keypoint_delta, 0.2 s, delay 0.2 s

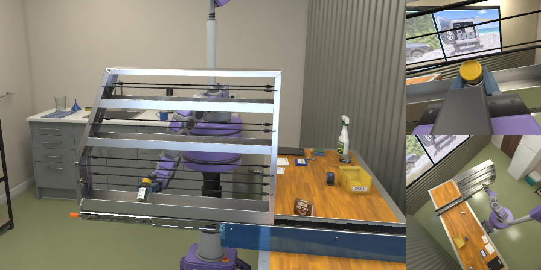R -237 612 1514, -17 -20 -96, -98 -1 18, 41. Base. Camera 800, 0 25 97, 100 0 0

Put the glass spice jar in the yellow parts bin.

R506489536492478509511478505
